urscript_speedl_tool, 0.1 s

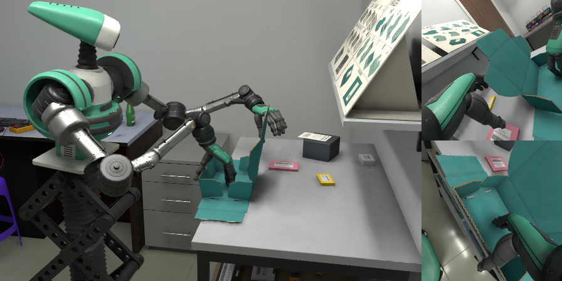R 2 604 1461, -25 96 -8, 93 27 25, 96, tips 14 -8 124, 21 105 124, 4 105 125, -13 107 122, -28 103 103. L 208 504 1627, 22 86 -46, -36 51 78, 88, tips 15 5 125, 21 -99 125, 4 -98 126, -13 -99 122, -27 -99 105. Base. Camera 636, 0 30 95, 100 1 0

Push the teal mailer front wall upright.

speedl(in_tool([-0.034, -0.003, 0.002, 0.02, -0.18, -0.50]), a=5) # right
rq_move(0) # right
set_thumb([0.000, 0.000, 0.000]) # right
set_index([0.000, 0.000, 0.000]) # right
set_middle([0.000, 0.000, 0.000]) # right
set_ring([0.000, 0.000, 0.000]) # right
set_little([0.000, 0.000, 0.000]) # right
speedl(in_tool([0.000, 0.000, 0.000, 0.00, 0.00, 0.00]), a=5) # left
rq_move(23) # left
set_thumb([0.000, 0.000, 0.000]) # left
set_index([0.000, 0.000, 0.000]) # left
set_middle([0.000, 0.000, 0.000]) # left
set_ring([0.000, 0.000, 0.000]) # left
set_little([0.000, 0.000, 0.000]) # left
set_base([0.000, 0.000, 0.00])
